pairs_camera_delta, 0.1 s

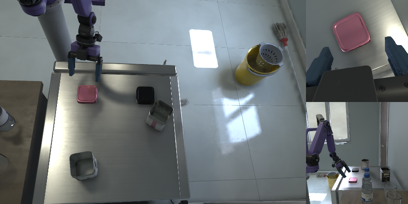R -267 -106 891, -18 85 50, -98 -22 2, 94. Camera 1726, 14 -40 -91

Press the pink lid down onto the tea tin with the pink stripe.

position x=-11 y=+7 z=+8 rotation rx=-0.9 ry=-4.2 rz=-4.3
